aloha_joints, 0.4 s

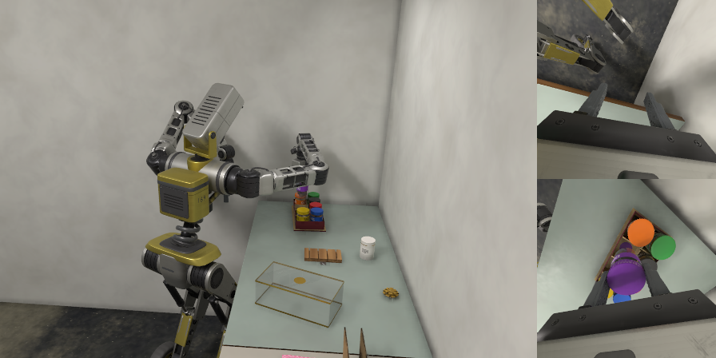R joints 89 36 -77 78 86 -102 -33, 529 -214 171, 0 0 -100, 96 -27 1, 55. L joints 126 16 -117 129 111 -58 39, 270 40 133, 0 0 -100, 86 51 0, 65. Torso joints 319. Base. Camera -1293 -1074 938, 81 47 -35, 50 -86 2
[2.206, 0.284, -2.041, 2.260, 1.936, -1.011, 0.683, 0.59, 1.553, 0.636, -1.348, 1.357, 1.505, -1.773, -0.584, 0.50, 0.319, 0.000, 0.000, 0.000]

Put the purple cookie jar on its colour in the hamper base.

[2.206, 0.284, -2.041, 2.260, 1.936, -1.011, 0.682, 0.59, 1.516, 0.641, -1.356, 1.375, 1.485, -1.739, -0.576, 0.41, 0.319, 0.000, 0.000, 0.000]
